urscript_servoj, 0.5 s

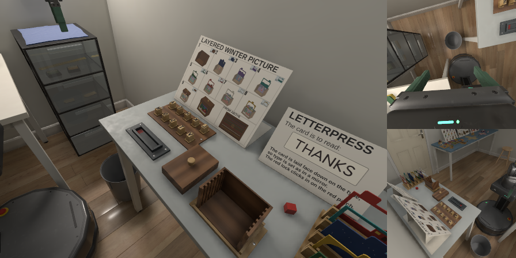R joints -33 21 85 0 74 33, 469 185 1087, 0 0 -100, 0 -100 0, 110. Torso joints 459. Base. Camera 415 -693 1286, 46 59 -66, 82 -57 6
servoj([-0.5710, 0.3749, 1.4751, 0.0000, 1.2916, 0.5710])
rq_move(0)
set_torso([0.459])
set_base([0.000, 0.000, 0.0000])

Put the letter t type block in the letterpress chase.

servoj([-0.5301, 0.3779, 1.5056, -0.0007, 1.2598, 0.7336])
